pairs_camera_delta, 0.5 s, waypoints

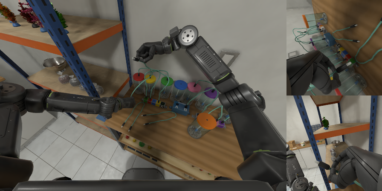R -19 -150 414, -66 74 15, -64 -65 42, 0, tips 15 32 91, 16 44 93, 5 39 52, -8 36 47, -19 35 43. L -84 34 618, -3 -28 96, -97 -21 -9, 0, tips 15 -29 91, 16 -44 92, 5 -38 53, -8 -36 47, -18 -35 43. Base. Head 0 49. Camera 672, 0 -66 -75

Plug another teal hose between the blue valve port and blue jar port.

R: position x=+64 y=+21 z=+73 rotation rx=+18.6 ry=+9.3 rz=-11.4 grip=+1 thumb thumb_x=+2 thumb_y=+16 thumb_z=-10 index index_x=+4 index_y=-18 index_z=-15 middle middle_x=+0 middle_y=+0 middle_z=+0 ring ring_x=+0 ring_y=+0 ring_z=+0 little little_x=+0 little_y=+0 little_z=+0 | L: position x=+37 y=-13 z=-12 rotation rx=+4.9 ry=+5.0 rz=-1.1 grip=+1 thumb thumb_x=+1 thumb_y=-16 thumb_z=-9 index index_x=+3 index_y=+15 index_z=-11 middle middle_x=+0 middle_y=+0 middle_z=+0 ring ring_x=+0 ring_y=+0 ring_z=+0 little little_x=+1 little_y=+1 little_z=+1 | base forward=+0 left=+0 turn_left=+0.0 | head pan=+0.1 tilt=+0.0
